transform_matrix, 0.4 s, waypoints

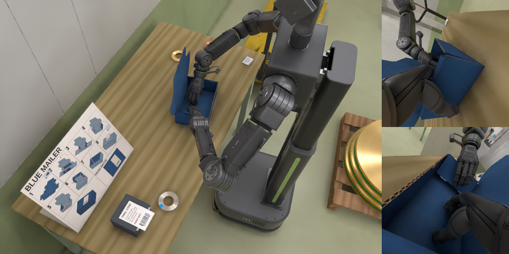R 417 -71 15, 0 0 -100, 4 100 0, 57, tips 13 6 105, 18 74 105, 4 76 105, -10 78 102, -23 79 90. L 401 83 40, 48 -11 -87, -5 99 -15, 60, tips 13 -3 104, 18 -76 106, 3 -76 105, -11 -76 102, -23 -77 91. Base. Camera 114 932 1328, 18 -52 -83, -94 -33 1
right matrix: -0.999 0.038 0.003 0.417 0.038 0.999 -0.002 -0.071 -0.004 -0.002 -1.000 0.015; gripper: 0.057; thumb: 0.013 0.006 0.105; index: 0.018 0.074 0.105; middle: 0.004 0.076 0.105; ring: -0.010 0.078 0.102; little: -0.023 0.079 0.090
left matrix: -0.876 -0.055 0.479 0.401 -0.119 0.987 -0.106 0.083 -0.467 -0.150 -0.871 0.040; gripper: 0.060; thumb: 0.013 -0.003 0.104; index: 0.018 -0.076 0.106; middle: 0.003 -0.076 0.105; ring: -0.011 -0.076 0.102; little: -0.023 -0.077 0.091
base: 0.000 0.000 0.000

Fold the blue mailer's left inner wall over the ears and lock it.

right matrix: -0.999 0.039 0.002 0.416 0.039 0.999 -0.004 -0.072 -0.003 -0.004 -1.000 0.007; gripper: 0.063; thumb: 0.013 0.002 0.105; index: 0.018 0.076 0.105; middle: 0.004 0.077 0.105; ring: -0.010 0.079 0.102; little: -0.023 0.080 0.090
left matrix: -0.860 -0.074 0.505 0.406 -0.119 0.991 -0.057 0.089 -0.496 -0.109 -0.861 0.033; gripper: 0.042; thumb: 0.013 -0.017 0.104; index: 0.018 -0.078 0.105; middle: 0.003 -0.066 0.105; ring: -0.011 -0.061 0.102; little: -0.023 -0.061 0.092
